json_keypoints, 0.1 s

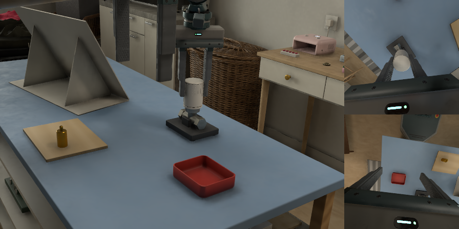R 484 -198 274, 0 0 -100, 0 100 0, 128. L 765 26 113, 0 0 -100, -90 44 0, 49. Camera 138 -801 457, 52 77 -37, 83 -55 3
{"right": {"points": [483.9, -198.0, 393.6, 483.7, -271.9, 273.6, 483.6, -123.9, 273.7]}, "left": {"points": [765.9, 26.4, 232.8, 734.6, 41.4, 112.9, 796.2, 11.2, 112.6]}}

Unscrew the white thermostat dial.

{"right": {"points": [483.9, -197.8, 393.6, 483.8, -271.8, 273.6, 483.7, -123.8, 273.6]}, "left": {"points": [766.1, 27.4, 232.5, 736.6, 22.6, 112.6, 794.6, 31.7, 112.4]}}
